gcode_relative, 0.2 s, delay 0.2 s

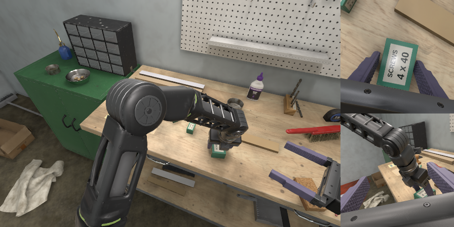R 424 -146 239, 32 95 -7, 95 -32 0, 110. L 565 27 30, 33 9 -94, 27 -96 0, 66. Camera 48 31 684, 66 28 -69, 39 -92 0

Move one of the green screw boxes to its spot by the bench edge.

T2 G91 G1 X0.0 Y-0.5 Z0.0 A0.0 B0.0 C0.0 S50.6
